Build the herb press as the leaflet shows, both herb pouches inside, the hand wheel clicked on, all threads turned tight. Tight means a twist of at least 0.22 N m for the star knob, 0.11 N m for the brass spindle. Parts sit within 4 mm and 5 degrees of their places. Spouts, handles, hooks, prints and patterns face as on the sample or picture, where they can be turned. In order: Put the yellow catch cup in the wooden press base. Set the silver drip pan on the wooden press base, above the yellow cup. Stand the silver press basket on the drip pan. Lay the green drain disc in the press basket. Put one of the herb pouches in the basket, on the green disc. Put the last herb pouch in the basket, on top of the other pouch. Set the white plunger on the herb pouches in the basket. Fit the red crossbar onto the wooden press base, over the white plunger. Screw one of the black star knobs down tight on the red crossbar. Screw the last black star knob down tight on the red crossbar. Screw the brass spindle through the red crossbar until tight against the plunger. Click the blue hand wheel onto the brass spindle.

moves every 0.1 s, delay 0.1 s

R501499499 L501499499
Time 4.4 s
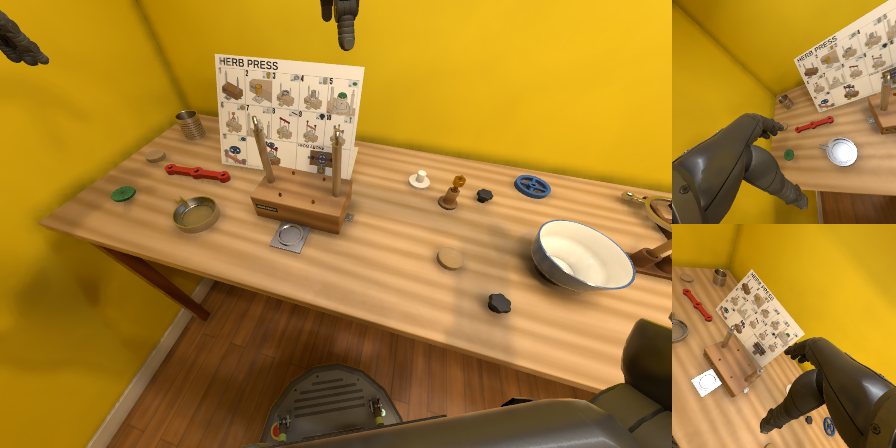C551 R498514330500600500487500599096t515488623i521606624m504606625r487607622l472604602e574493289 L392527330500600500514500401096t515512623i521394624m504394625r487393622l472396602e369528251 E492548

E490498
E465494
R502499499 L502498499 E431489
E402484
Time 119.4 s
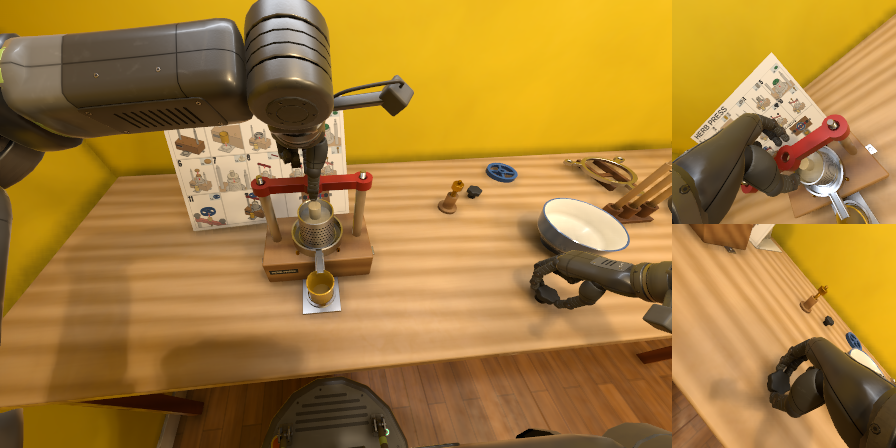C549 R608614300499600500458500591030t515521625i524566626m506566626r490540561l479540555e626567202 L487564327497600500510500401051t515487625i524420626m507420625r490460566l478460560e412523294 E495545

R499481501t501518496l500500498e501501502
R499476501i499491498r500501497l500500498e501502503
R499475500m500490497l500501498
R499478500t501519495m500490496r500501498
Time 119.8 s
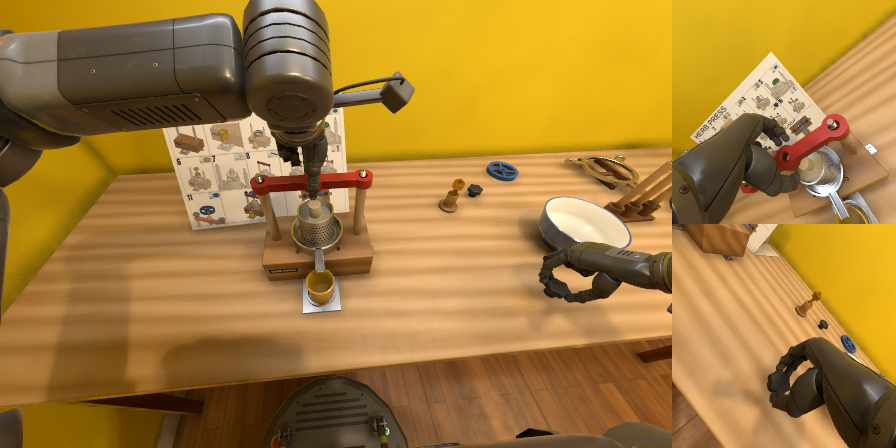C549 R608606300499600500458500591030t515521625i524566626m506566626r490541558l479540553e627567202 L487563327497600500510500401051t515487625i524420626m507420625r490460566l478460560e412523294 E495545

R499488500i498491497r499501498l500501499
Rt501520495l500501499
Ri498490497r500501499
R499499500t502521495m500490496r500502499
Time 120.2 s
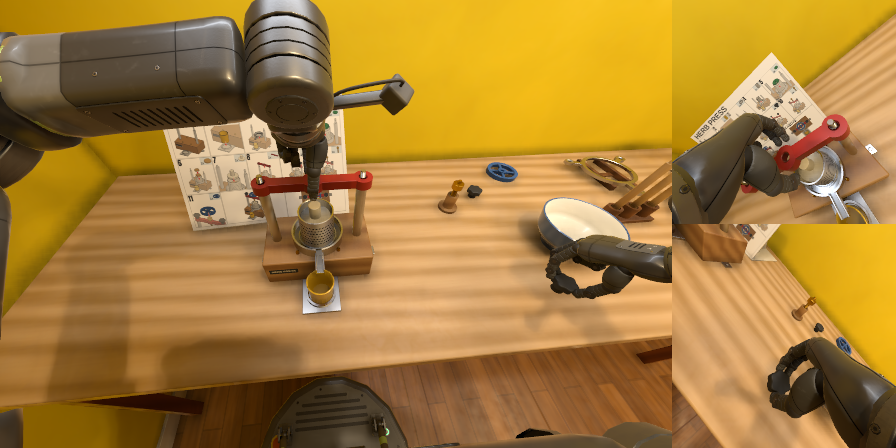C549 R608602300499600500458500591029t515521624i524566625m506566626r490542556l478541551e627567203 L487563327497600500510500401051t515487625i524420626m507420625r490460566l478460560e412523294 E495545

R498497500 L499498500
R493491502500498500500t502522495 L499489500
R485483504500495500500 L496480500
R473476508500490500500m499489496 L480479498
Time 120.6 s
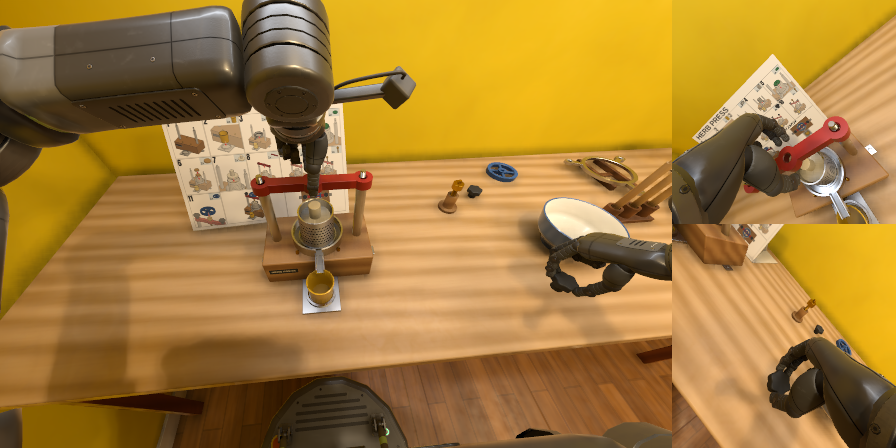C549 R606600300499600500456500590029t515521624i523566625m506566626r490543556l478542551e627566204 L487561327497600500510500401051t515487625i524420626m507420625r490460566l478460560e412522294 E495545

R462473511500486499500e510493530 L462484496
R457473512500482499500 L450491494
R458474511500481500500 L446498493
R462478510500481501500 L448506493500501499500
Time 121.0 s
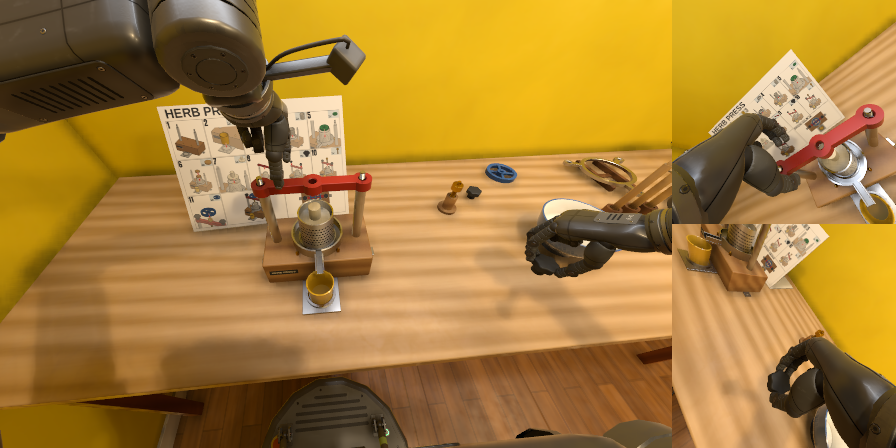C549 R592590305500600500438500579029t515521625i523566625m505565626r490543556l478542551e631564215 L472556326497600500510500401051t515487625i524420626m507420625r490460566l478460560e401522288 E495545

R465479510500481501500 L449509493e456516469
R467480510500481500500 L451516493e458519467
R467480510500481500500 L453522494500500499500e460523465
R468481509500481500500 L459530495
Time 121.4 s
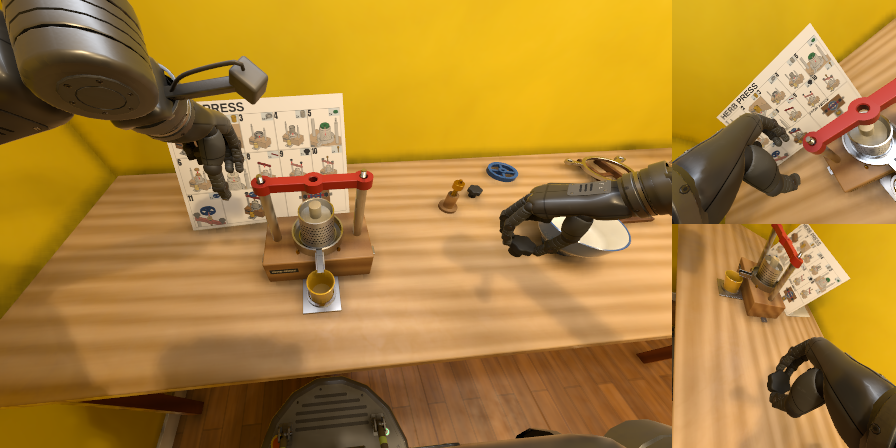C549 R578581308500600500419500559029t515521625i523566625m505565626r490543556l478542551e634556230 L452560322498600500509501400051t515487625i524420626m507420625r490460566l478460560e382528275 E495545

R468482508500481500500 L464538495500501499500
R469483508500481500500 L475543496
R470483509500481501500t501522495i499489497 L484542498
R470483509500481501500 L493535499
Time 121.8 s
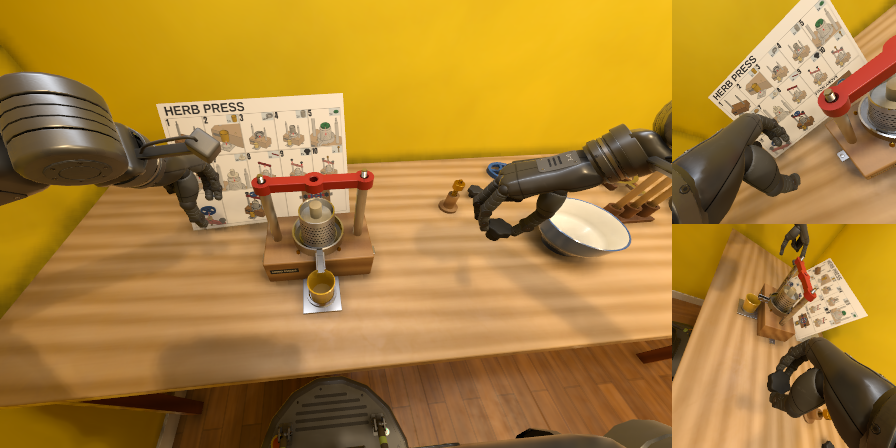C549 R565574312500600500406500535029t515521625i523566625m505565626r490543556l478542551e633548246 L439576321500600501508501400051t515487625i524420626m507420625r490460566l478460560e371539263 E495545

R470484509500481500500 L497526500
R470484508500481500500 L500513500
R470483508500481500500
R469483508500481500500e480480536
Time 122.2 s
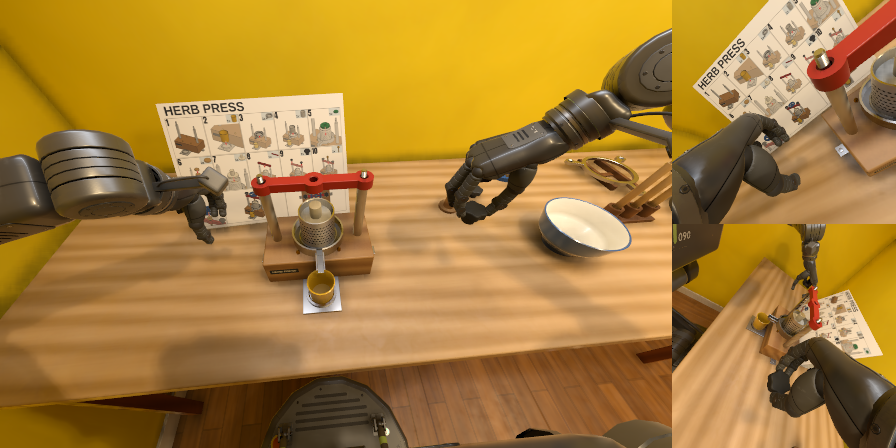C549 R552567315500600500400500508029t515521625i524566625m505565626r490543556l478542551e628540261 L438585320499600500508501400051t515487625i524420626m507420625r490460566l478460560e369545261 E495545

R469483508500481500500e477481536
R468483509500481500500e474480535
R467483509500481500500
R465481509500481501500
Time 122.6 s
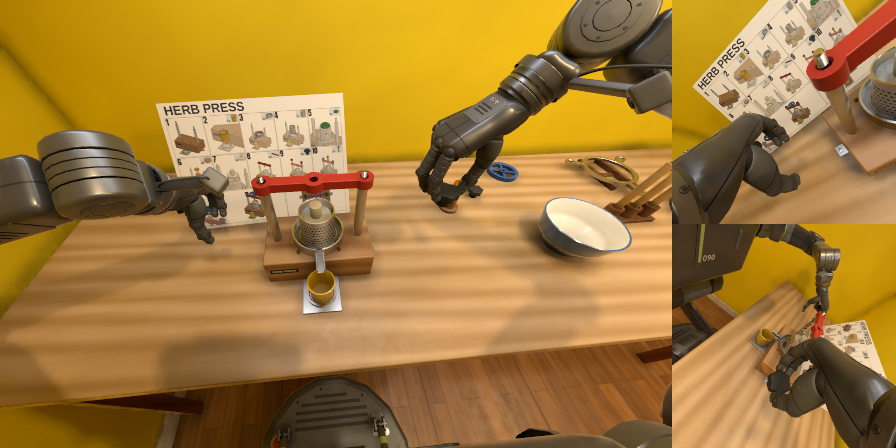C549 R540560319500600499402500480029t515521625i524566625m505565626r490543556l478542551e619532276 L438585320499600500508500400051t515487625i524420626m507420625r490460566l478460560e369545261 E495545

R464482509500481501500
R461481510500481500500
R458480511500481500500e452484534
R456480512500482500500e449484530
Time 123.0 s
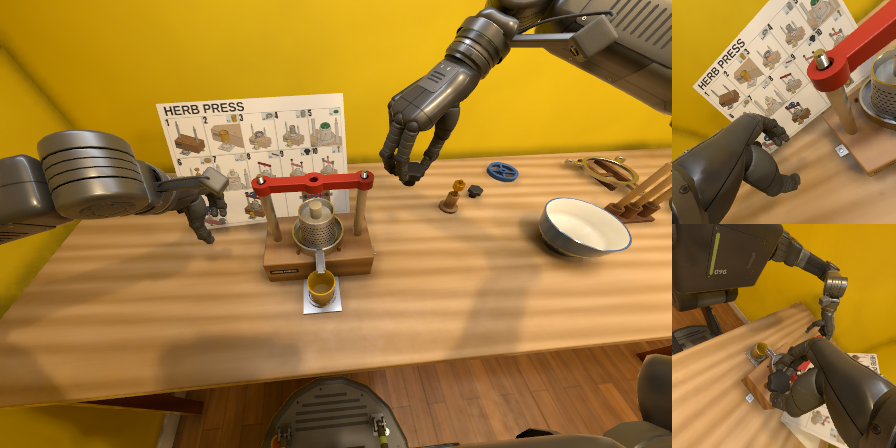C549 R524553323500600499411499454029t515521625i524566625m505565626r490543556l478542551e604526290 L438585320499600500508501400051t515487625i524420626m507420625r490460566l478460560e369545261 E495545

R459484511500485500500e451488525
R470494507500490500500e465495517
R484503503501495500500
R495505501
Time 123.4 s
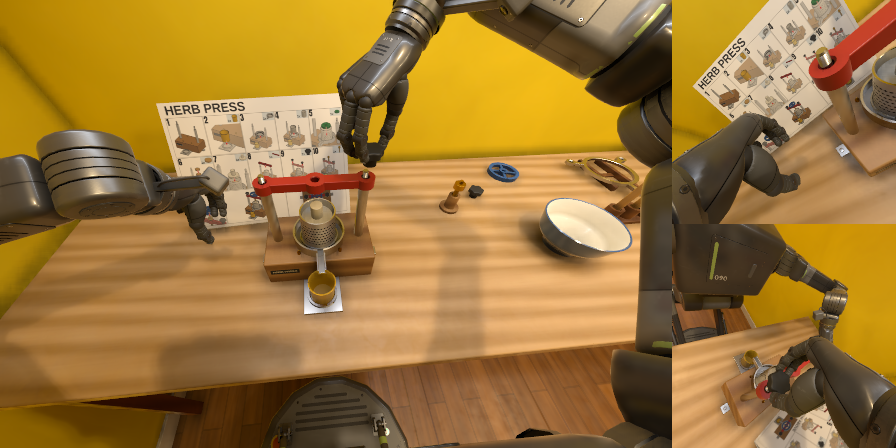C549 R510549327500600498421499438029t515522625i524566625m505566626r490543556l478542551e586522301 L438585320500600500508500400051t515487625i524420626m507420625r490460566l478460560e370545261 E495545

hold
hold
R501499499
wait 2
R502499498
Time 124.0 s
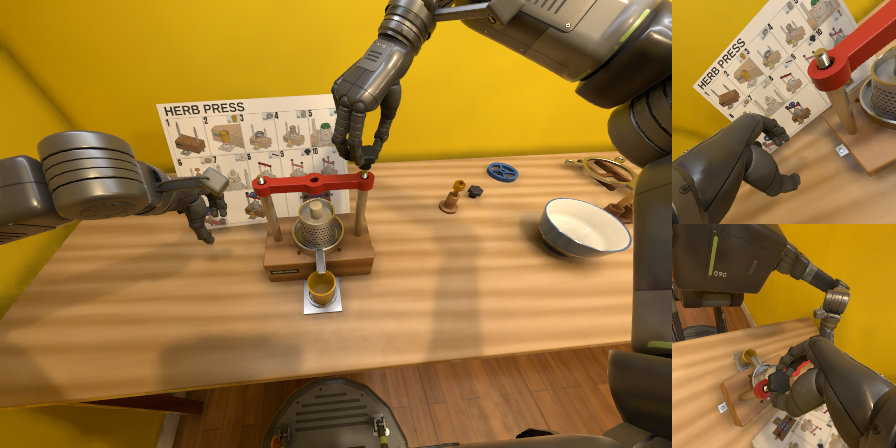C549 R508550328500600499422500438029t515522625i524566625m506566626r490543556l478542551e584522302 L438585320499600500508500400051t515487625i524420626m507420625r490460566l478460560e369545261 E495545

R503499497 L502498498
hold
hold
R501499499t500522494m501489496
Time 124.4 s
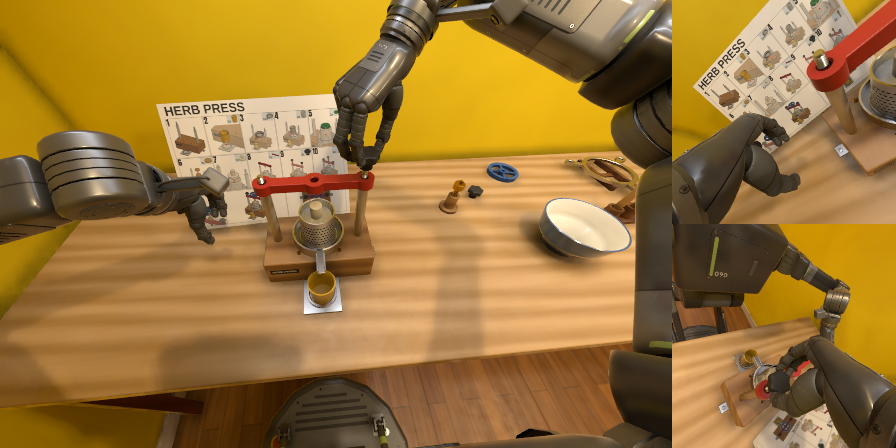C549 R509550328500600499422500438029t515522625i524566625m505566626r490543556l478542551e584522302 L438585320499600500508500400051t515487625i524420626m507420625r490460566l478460560e369545261 E495545

hold
R501500500
R500500501
R499501501
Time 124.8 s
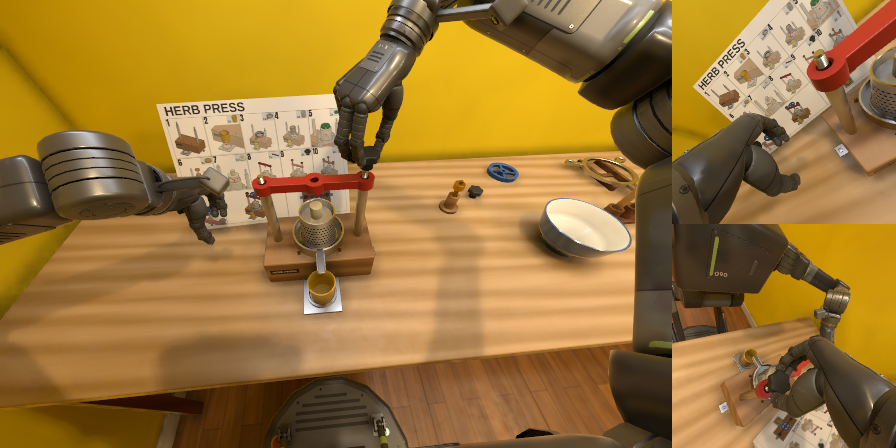C549 R509550328500600499422500438029t514521625i524565625m507566626r490543556l478542551e585522302 L439585320499600500508500400051t515487625i524420626m507420625r490460566l478460560e369545261 E495545

R499501500
R500502499t503522495
R501505499
R501507499
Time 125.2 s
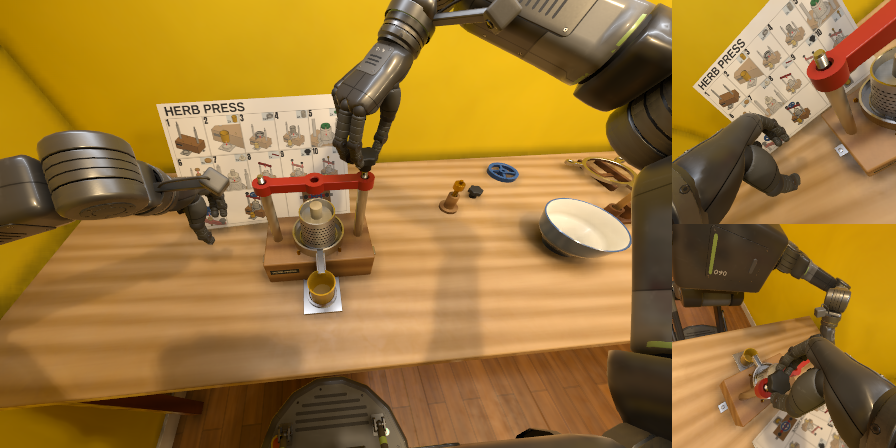C549 R509551328500600499422500438029t514521625i524565625m507566626r490543556l478542551e584523302 L439585320499600500508500400051t515487625i524420626m507420625r490460566l478460560e369545261 E495545

R501509499
R501507499
R501504499
hold
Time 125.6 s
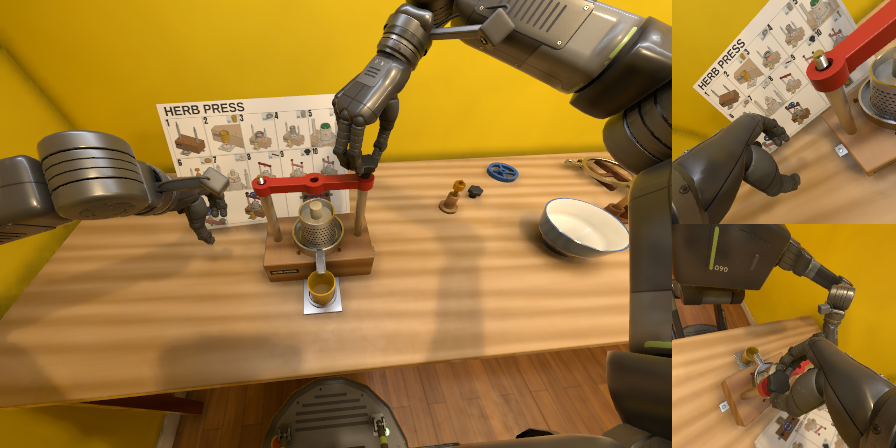C549 R509554328500600499422499438029t515521625i524565625m507565626r490543556l478542551e585525302 L438585320499600500508501400051t515487625i524420626m507420625r490460566l478460560e369545261 E495545

hold
R500501500500522500500t503525493i498489497m499490496e517496490
R500501500500545499500t503526493
R500501500500557500500m499490496e537482470
R500501501500557500500i497488496
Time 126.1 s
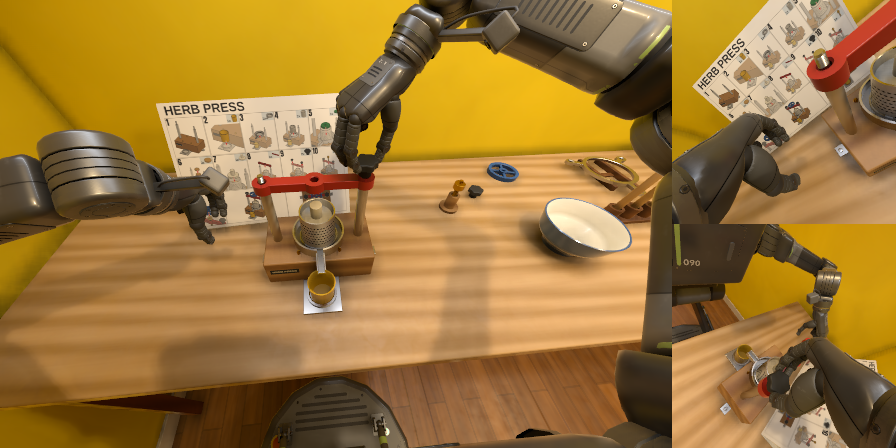C549 R509554328501600499407500464029t515521625i524565625m507565625r490543556l478542551e591523298 L439585320500600500508500400051t515487625i524420626m507420625r490460566l478460560e369544261 E495545

R500501501500556501500
R500501501501553501500e512469470
R500501501501550500500
R500501501500551500500e486452471
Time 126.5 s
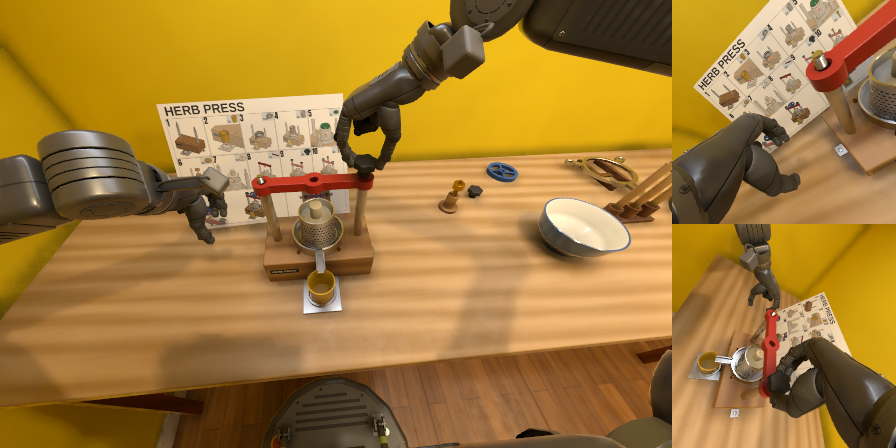C549 R508554329499600499408500539029t515521625i523565625m506565625r490543556l478542551e600513287 L438585320499600500508501400051t515487625i524420626m507420625r490460566l478460560e369545261 E495545

R500501501500551500500
R501501501500551500500
R502501501500554500500e462467491
R502501501501556499500e462484508
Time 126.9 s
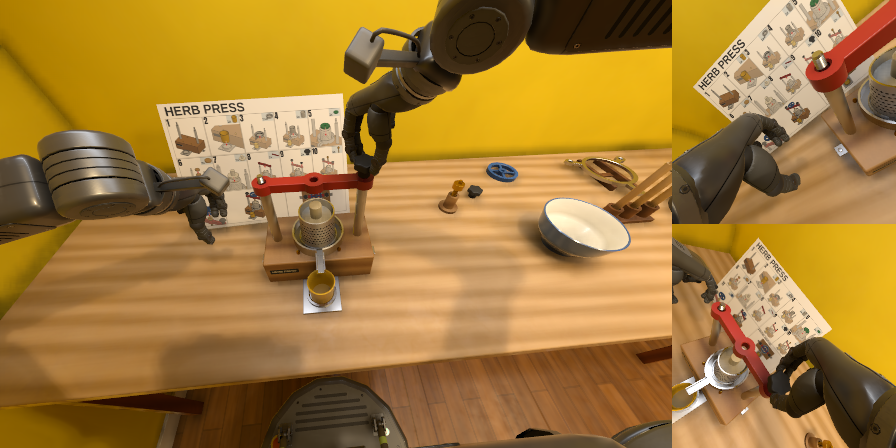C549 R509555330499600499455500590029t514521625i523565625m506565625r490543556l478542551e592494276 L438585320499600501508501400051t515487625i524420626m507420625r490460566l478460560e369545261 E495545

R502501501501558499500e456490516
R502500501500558500500
R502500500500558500500
R502500500501558499500t505526493i499489497e446495510
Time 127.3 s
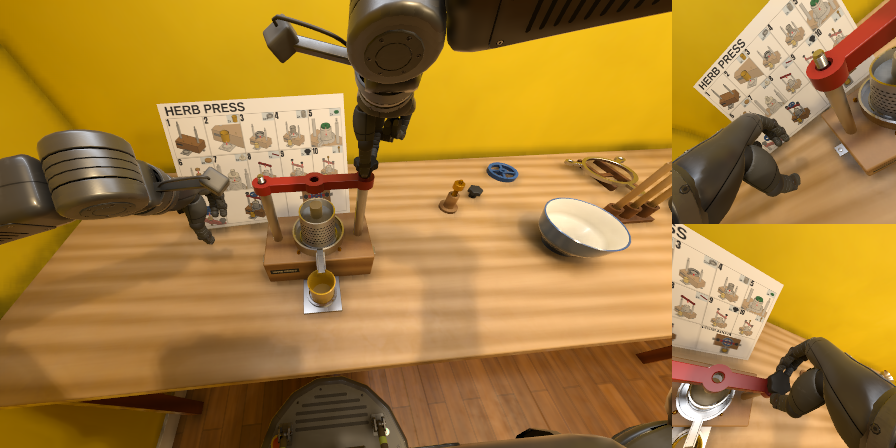C549 R510555330499600500533500594029t514520625i523565625m506565625r490543556l478542551e575488280 L439585320499600501508501400051t515487625i524420626m507420625r490460566l478460560e369545261 E495545

R502500500500558499500
R502500499500558500500
R502500499500552500500
R501500500500532499500
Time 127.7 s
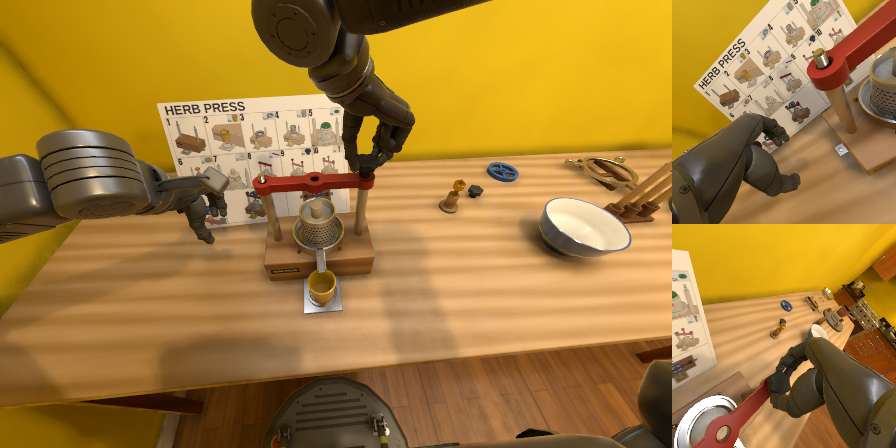C549 R511554329499600501591500542029t514521625i524565625m506565625r490543556l478542551e556487284 L439585320499600501508501400051t515487625i524420626m507420625r490460566l478460560e370544261 E495545

hold
hold
Rt506523494i498490497m500490497
Rt502511498i499495499m500496499
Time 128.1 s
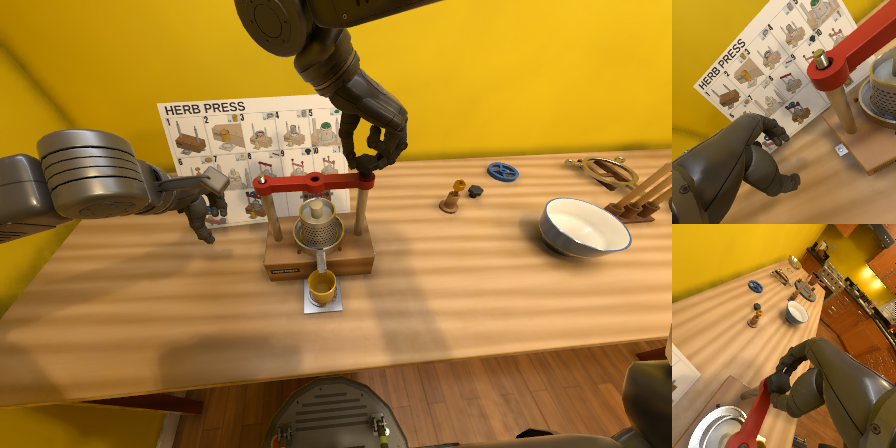C549 R511554329501600500599499515029t514521625i524565625m506565625r490543556l478542551e550489285 L439585320499600501508501400051t515487625i524420626m507420625r490460566l478460560e370544262 E495545

Rt499500500i500501500m500501500
R501500501500496500500t499499500
R500500501500478500500t500499500i500502500m500502500
R500500500500459501500t500498500i500502500m500502500
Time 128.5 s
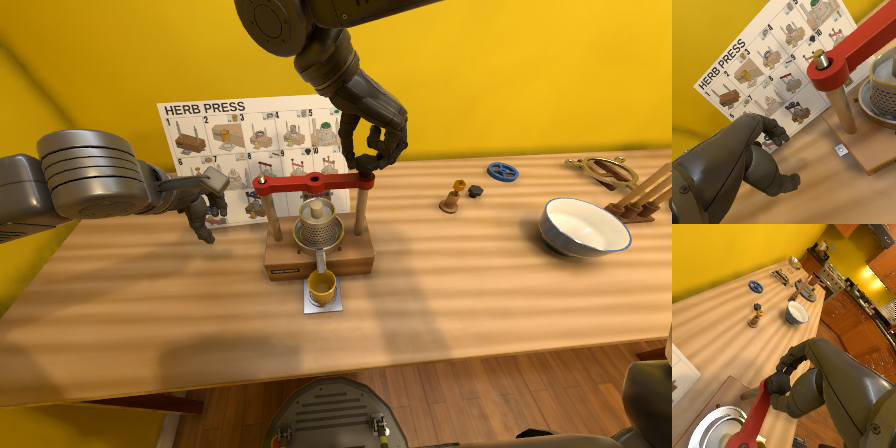C549 R511554329501600500599499517032t513519625i524566626m506567626r490543556l478542551e550489285 L439585320499600501508501400051t515487625i524420626m507420625r490460566l478460560e370544261 E495545

R500499498500448501500t500497500i500504500m500503500e540495491
R500499497500446501500t501494500i500509500m500509500r500498504l500499501
R499498498501447500500t501498500r500499503l501498505
R500499499500447500500t501501500m500505500r500498507l500499504e552514498
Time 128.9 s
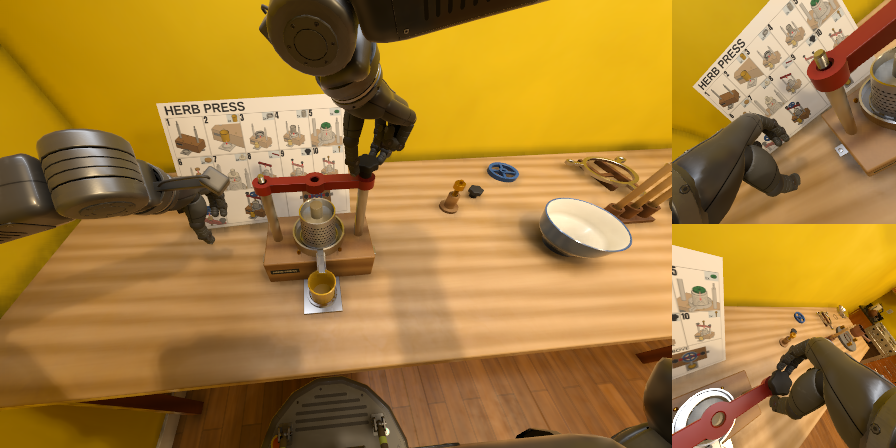C549 R510555329500600500567500574041t513516625i524571626m506572626r490543556l478541551e565488283 L439585320500600500508501400051t515487625i524420626m507420625r490460566l478460560e370544261 E495545

R501499499500447500500r500499504l500499503
R501500499500446501500t501502500r500500504l500500502e554528500
R501500499500446501500r500500502
R502499499500446500500r500500502l501500502
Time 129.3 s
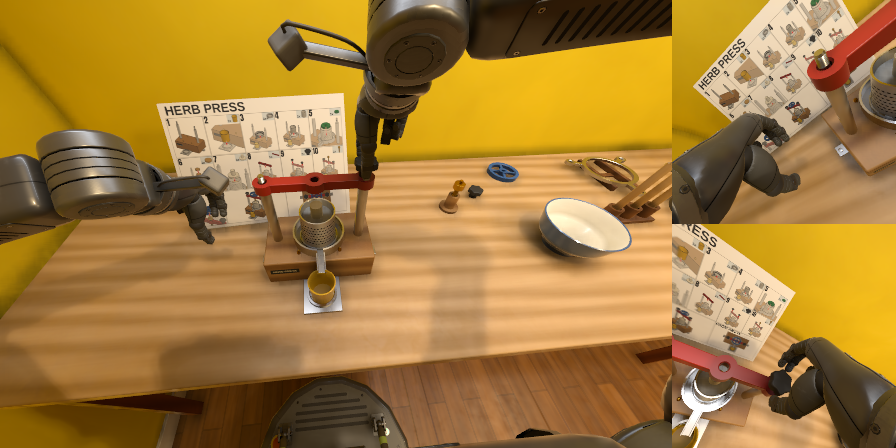C549 R509555329500600500498500600045t514517625i524576626m506577626r490541563l478540556e586496282 L439585320500600500508501400051t515487625i524420626m507420625r490460566l478460560e369545261 E495545

R502499500500448500500r500500502
R500499500500449500500r500500502l500500502e525549516
R500500500499449500500r500499501e514551522
R501501500499448500500r500499501
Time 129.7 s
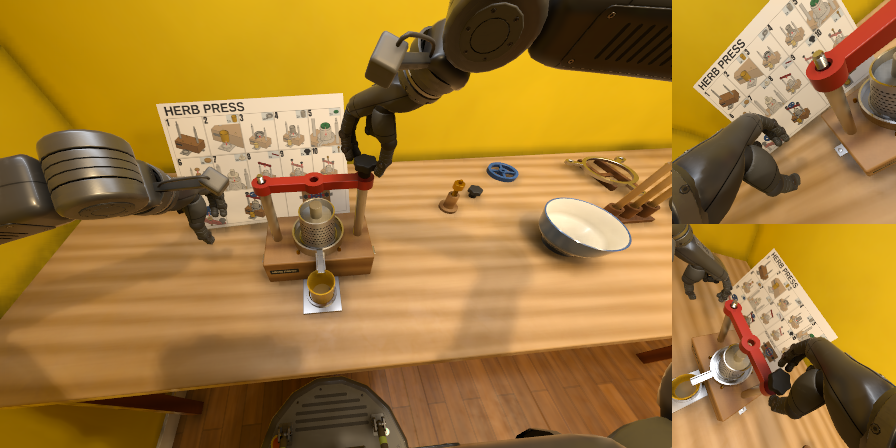C549 R509554329500600500430500572045t515517625i524576626m506577626r490541565l479540558e601513286 L438585320499600501508501400051t515487625i524420626m507420625r490460566l478460560e369545261 E495545

R501499500500448501500
R500499499500447501500
R500499499500446500500l501499501e472517526
R500500499500446500500
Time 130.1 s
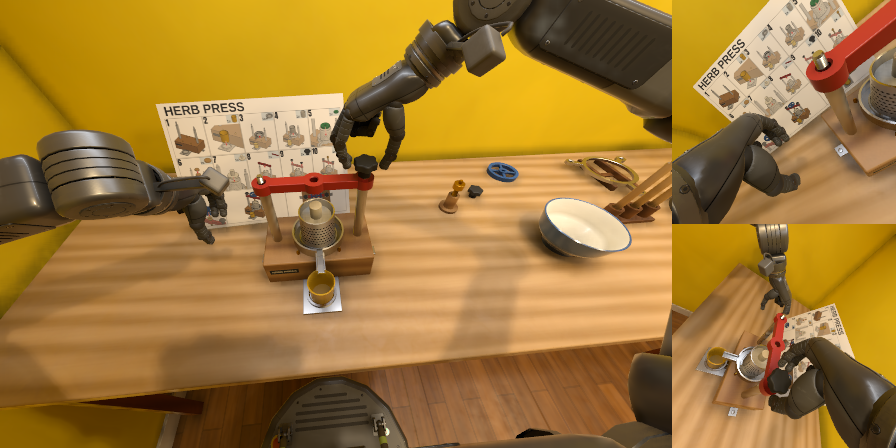C549 R509555329499600499400500506045t515517625i524576626m506577626r490540566l478540559e599528295 L438585320499600500508501400051t515487625i524420626m507420625r490460566l478460560e369545261 E495545

R500499499500446500500e459508525
R500500499500446500500e454501522
R500499499501446500500
R500499499501447500500e451496515
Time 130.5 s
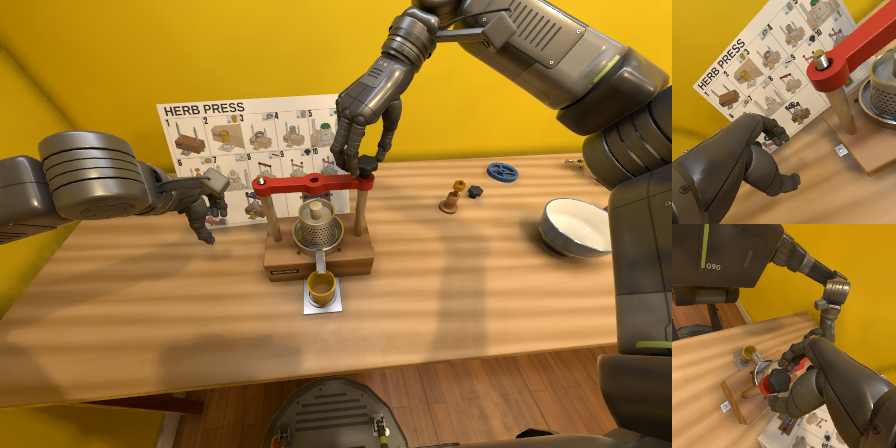C549 R509555329500600498424499435045t515517625i524576626m506577626r490540566l479539560e583532305 L439585320499600500508500400051t515487625i524420626m507420625r490460566l478460560e369545261 E495545

R500499499501464499500
R501499498501484499500
hold
hold
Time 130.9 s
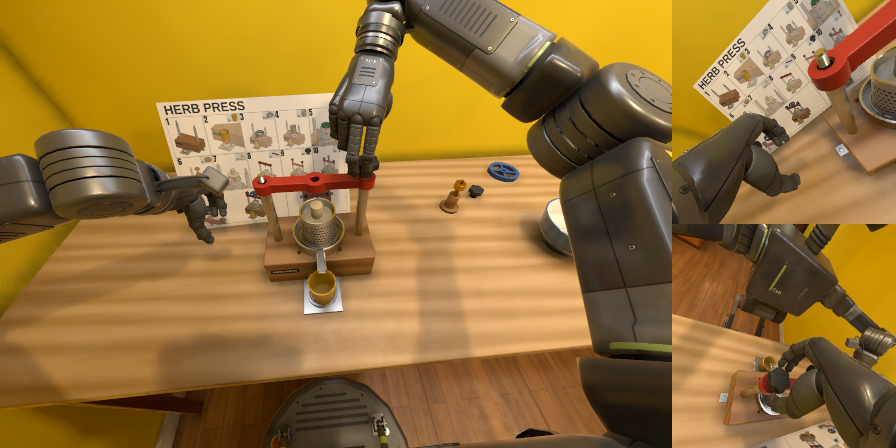C549 R509554329500600499466499406045t515517625i524576626m506577626r490540566l479539560e571531309 L439585320500600500508500400051t515487625i524420626m507420625r490460566l478460560e370544261 E495545

hold
hold
Rt500505500i500495500m500494500
R500499499500501500500t500506500i500494500
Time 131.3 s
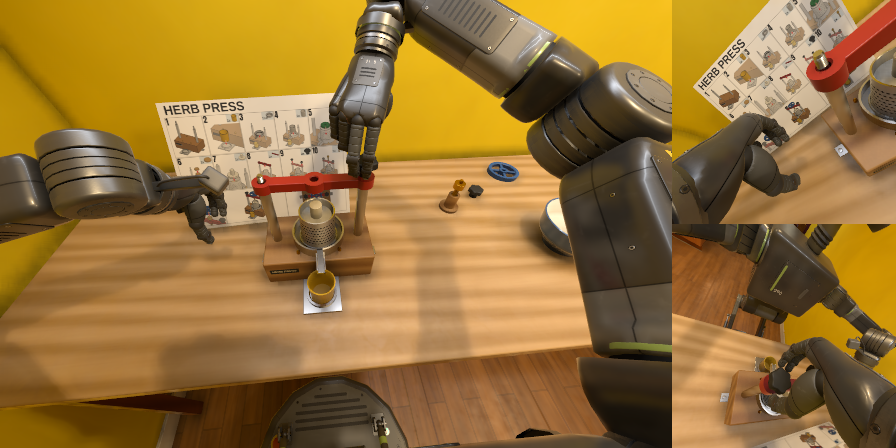C549 R509554329500600499467500406045t515517625i524576626m506577626r490540566l479539560e570530309 L439585320499600500508501400051t515487625i524420626m507420625r490460566l478460560e369544261 E495545

R501499499i500494500m500494500 L501499499
R501499499500501500500t500505500i500494500m500494500
Rt500505500i500499500m500494500
R501499499500504500500t500504499i500497499m500497499
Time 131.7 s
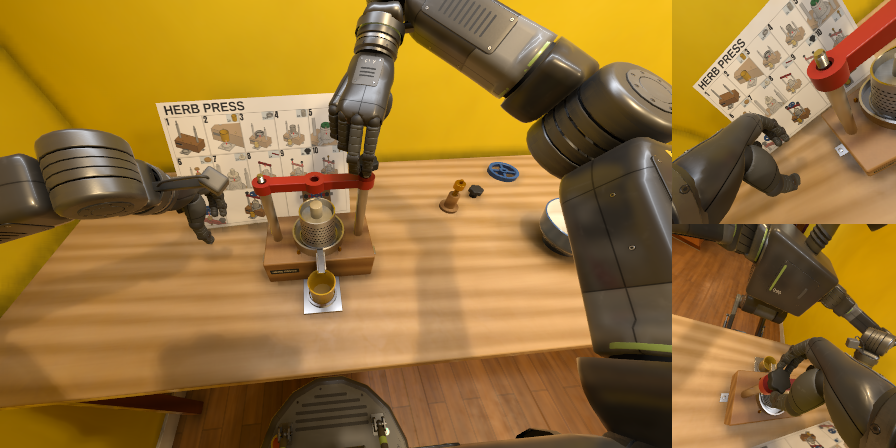C549 R509554329500600499466499406033t515522625i524571626m506570626r490540566l479539560e570530309 L439585320499600500508501400051t515487625i524420626m507420625r490460566l478460560e369544261 E495545

R502500500500522500500t501513497i499493498m500494497r500500498l500501498
R502500500500541500500t502521494i498489497m499490495r500500497l501500497e538498488
R502499499500551500500t503523493i498488497m499489496l501500497
R502499499501554500500r500500497l501500497 L502499499500500500500
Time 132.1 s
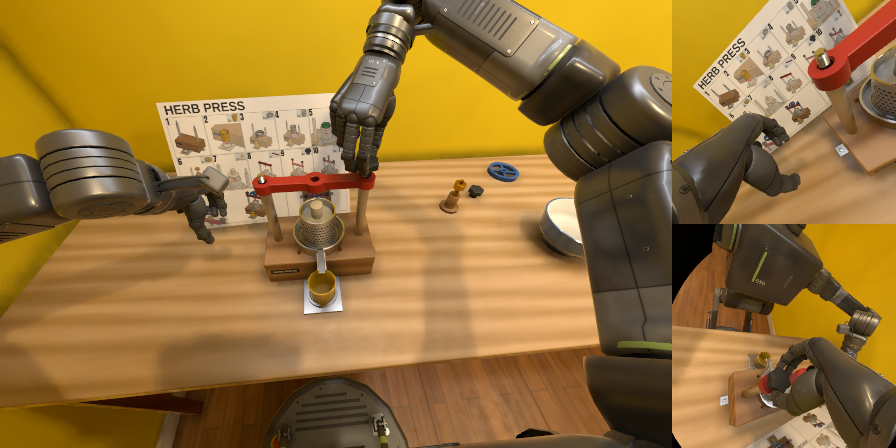C549 R510555329501600499440500420030t514524624i524570625m506568625r490540565l479539558e578531307 L439585320500600500508500400051t515487625i524420626m507420625r490460566l478460560e370544261 E495545

R501499499501555500500r500500497e545493475
R501499498500555501500r500500497l500500498 L500499499
R501499498500555501500r500500497l500500498e533483472
R500499498501553500500
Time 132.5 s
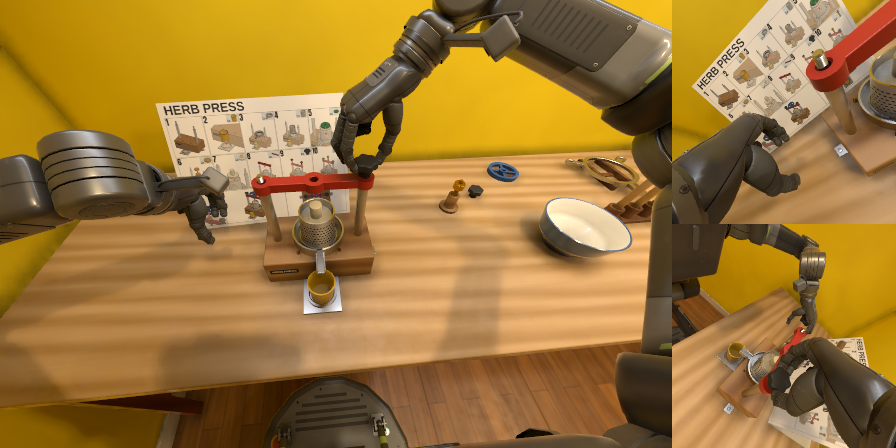C549 R509555329500600499401500484029t514525624i524569625m506568625r490540561l479539555e595528297 L439585320500600500508500400051t515487625i524420626m507420625r490460566l478460560e369545261 E495545

R500499498501552500500i498488497r500501497l500501498
R500499498501552500500e505469479
R499499499500552500500
R499499499500551500500r499501499l500501499
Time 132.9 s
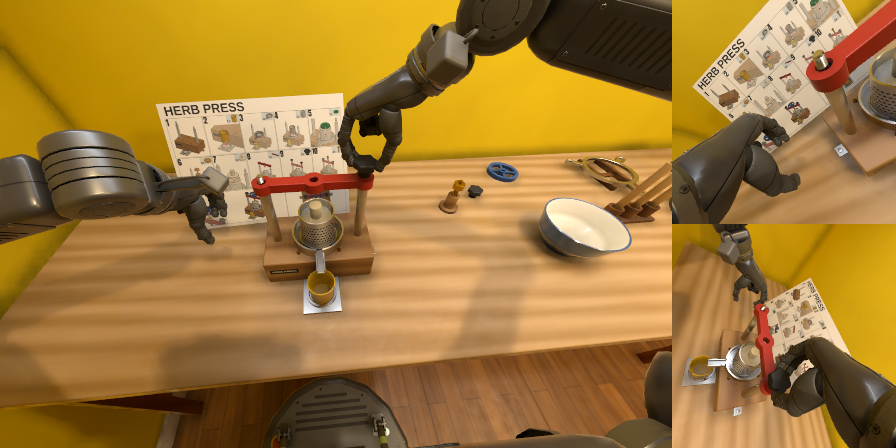C549 R510555329499600499417500555029t514524624i524569625m506568625r490541558l479540553e602518288 L438585320500600500508500400051t515487625i524420626m507420625r490460566l478460560e369545261 E495545

R499499499501552500500e474462492
R499499499501554499500
R499499499500555499500r500501499l500501499e454461498
R499499500500554499500
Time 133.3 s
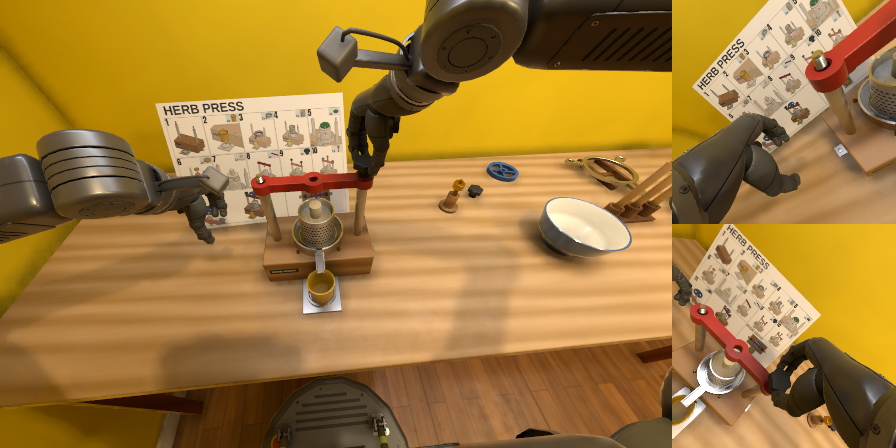C549 R509555329499600500476500597029t513524624i524569625m506568625r490541557l478541552e593503284 L438585320500600500508500400051t515487625i524420626m507420625r490460566l478460560e369545261 E495545

R499499500500554499500e445471501
R499499500500554499500
R499499500500555499500t506523493r500501499
R499499500500555499500e446492505
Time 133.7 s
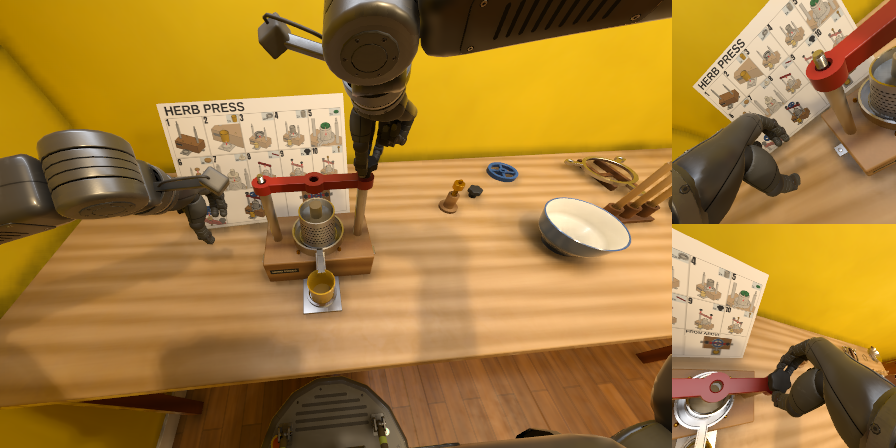C549 R510555329499600500549500587029t513524624i523568625m506568625r490542556l478542551e573492285 L439585320500600500508500400051t515487625i524420626m507420625r490460566l478460560e369545261 E495545

R500499501500555499500
R500499501500553499500
R500499501500537499500
R500499501500517500500
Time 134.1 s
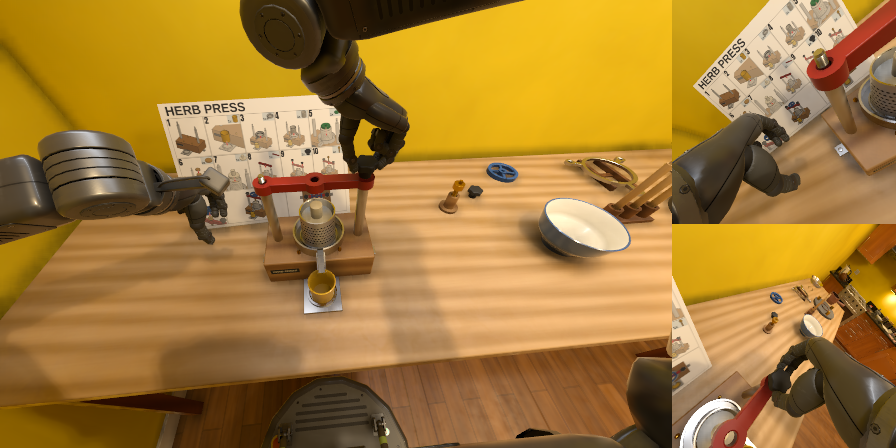C549 R510555329500600501596500529029t513524624i523569625m506568625r490543556l478542551e554491288 L439585320500600500508500400051t515487625i524420626m507420625r490460566l478460560e370545262 E495545

hold
hold
Rt506519495i499490498m500492497
Rt503508499i500496499m500496499
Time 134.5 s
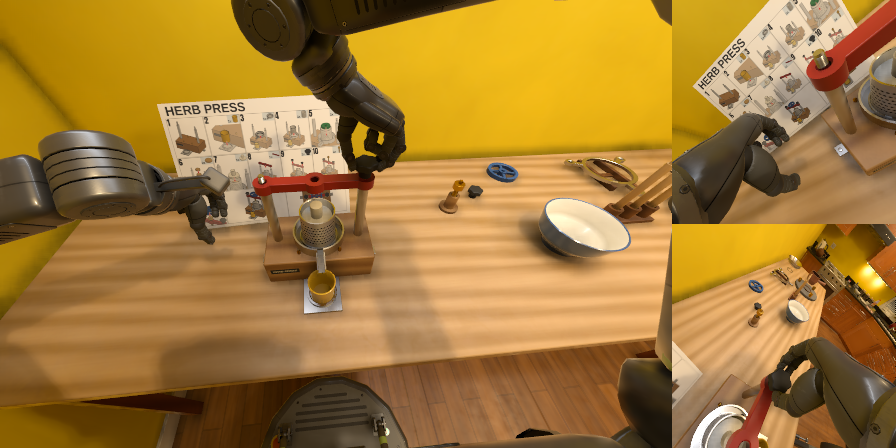C549 R510555329500600502599500515029t513524624i524569625m505568625r490543556l478542551e552491289 L439585320500600500508500400051t515487625i524420626m507420625r490460566l478460560e370545262 E495545

R500499501499499500500t500499500i500501500m500501500
R500499501499495500500t500499500
R500499501499478500500t500499500i500502500m500502500e511496495
R501499500499459500500t500498500i500502500m500502500
R501499499500448500500t501496500i500504500m500504500r500500501
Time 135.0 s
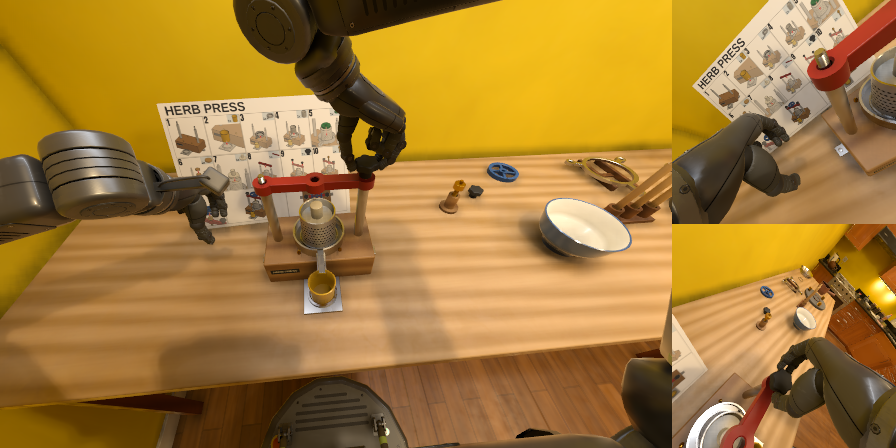C549 R510555329500600501594500534034t512522624i524571625m505571626r490543556l478542551e554491287 L439585320500600500508500400051t515487625i524420626m507420625r490460566l478460560e370544261 E495545

R502499498500446500500t502494500i500505500m501506500r500499502l500499501e545501494
R502499498500446500500t502496500m501505500r500498506l501498505
R501499499500447500500r500499504l500498504
R501500499500446500500t501500500m500500499r500499506l501498506e554522498
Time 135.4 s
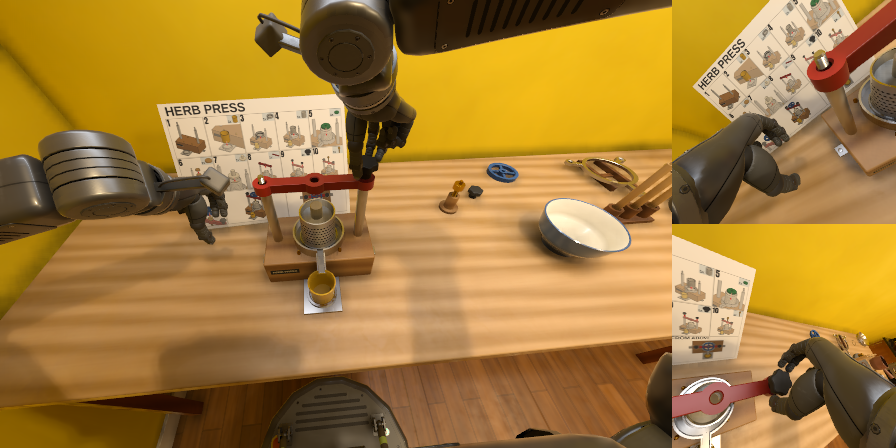C549 R510555329500600501544500590045t514517624i524576625m506577626r490541560l478540554e571491285 L439585320500600500508500400051t515487625i524420626m507420625r490460566l478460560e370545261 E495545

R501499499500446501500r500499505
R501499499500447501500l501500504
R501499499500447500500r500500502l500500502e541536501
R501500500500448500500
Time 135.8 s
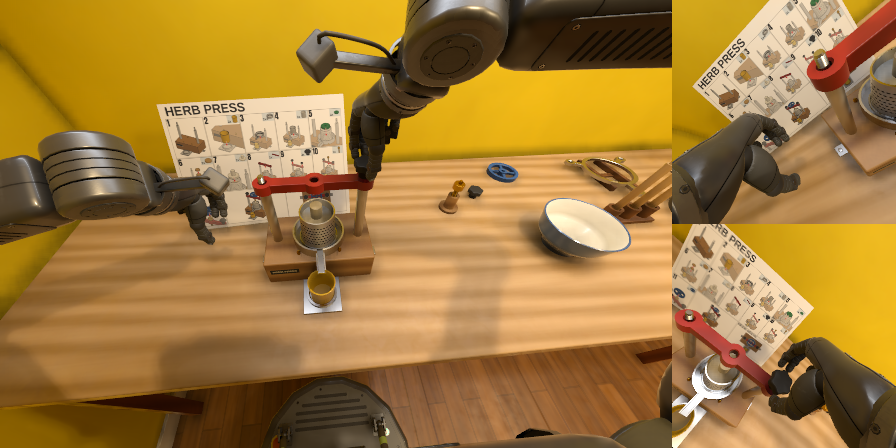C549 R509555329499600500470499595044t515517624i524576625m506576625r490540565l479539559e592503285 L438585320500600500508500400051t515487625i524420626m507420625r490460566l478460560e369545261 E495545

R501499500499449500500
R501499500499449500500
R501499500500449501500
R500500500500447501500
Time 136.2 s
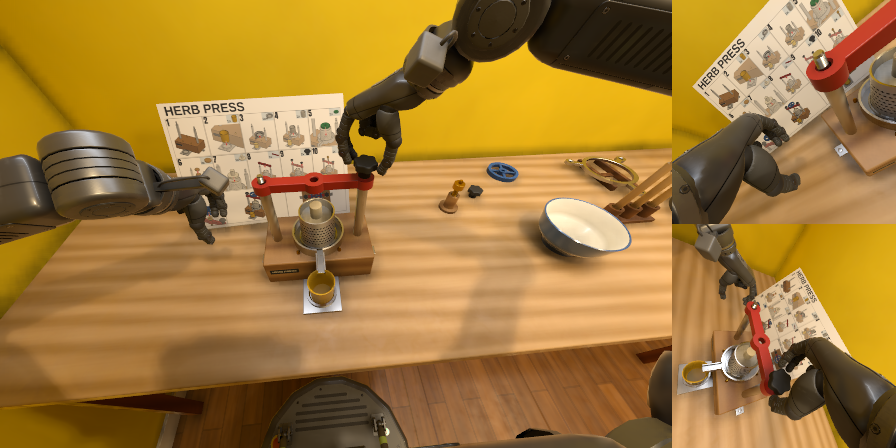C549 R509555329500600499414500552044t515517624i524576625m506576625r490540566l479539560e602517288 L438585320500600500508500400051t515487625i524420626m507420625r490460566l478460560e369545261 E495545

R500500499500446500500
R500500499500446500500e474519526
R500499499500446500500
R500499499500446500500e460508525
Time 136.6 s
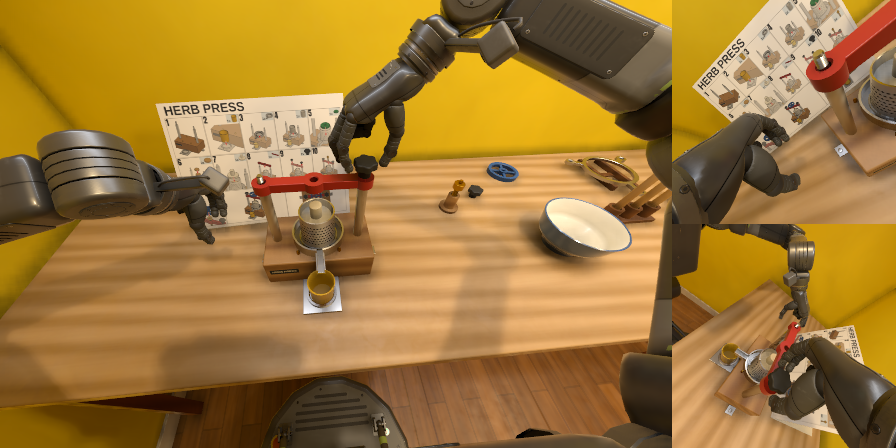C549 R510555329500600499402500478044t515517624i524576625m506576625r490540566l479539560e596528297 L438585320500600500508500400051t515487625i524420626m507420625r490460566l478460560e369544261 E495545

R500499499500446500500
R500499499501446500500
R500499499501448500500e453500515
R500499498500463499500
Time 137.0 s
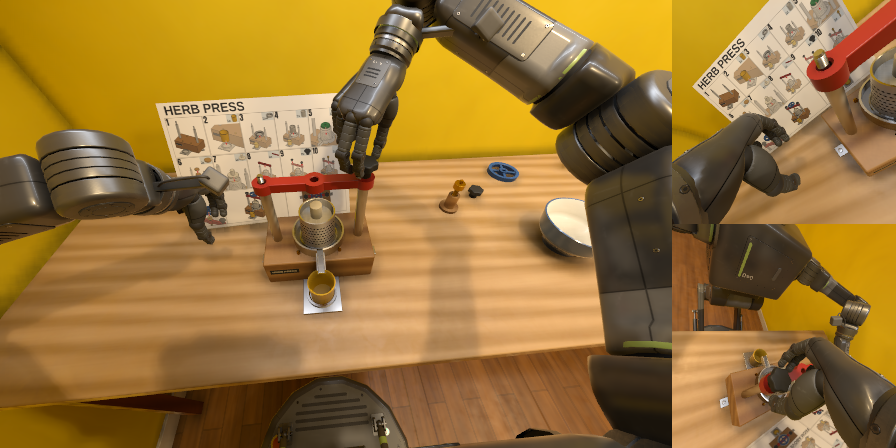C549 R509555329499600499445499417044t515517624i524576625m506576625r490540566l479539560e579532307 L439585320500600500508500400051t515487625i524420626m507420625r490460566l478460560e369544261 E495545

R501499498500484499500
hold
hold
hold
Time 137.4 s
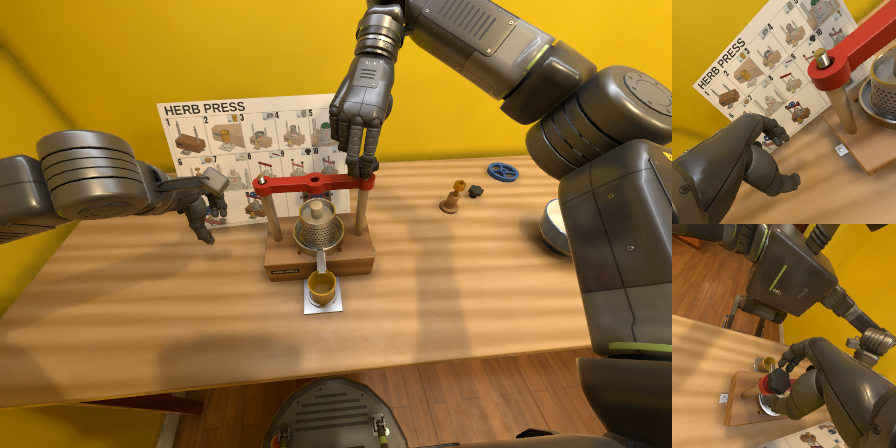C549 R510555329500600499466499406044t515517624i524576625m506576625r490540566l479539560e571531309 L439585320500600500508500400051t515487625i524420626m507420625r490460566l478460560e370545261 E495545

hold
Rt500504500i500495500m500496500
Rt500505500
R501499499t500505500i500495500m500496500
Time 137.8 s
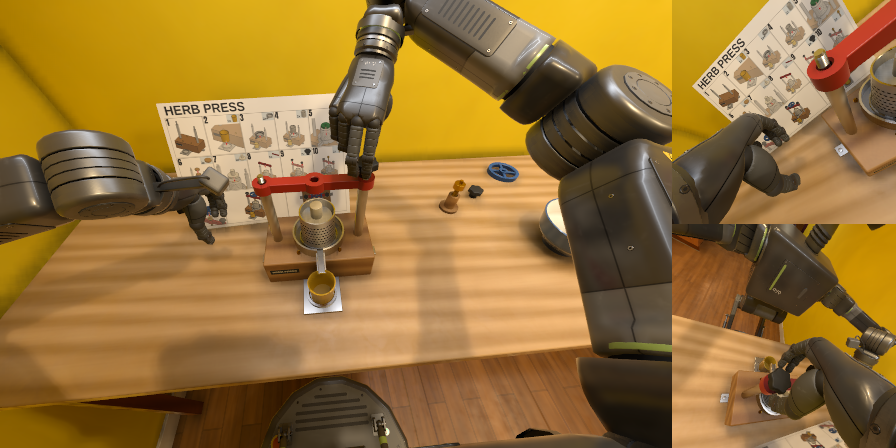C549 R510555329500600499465499406040t515519624i524574625m506574625r490540566l479539560e570531309 L439585320500600500508500400051t515487625i524420626m507420625r490460566l478460560e370545261 E495545

R501499499501501500500t500504500i500495500m500496500
Rt500504500i500495500m500496500
R501499499500504500500t500504500i500499500m500496501
R501499500500522500500t500499500m500499500
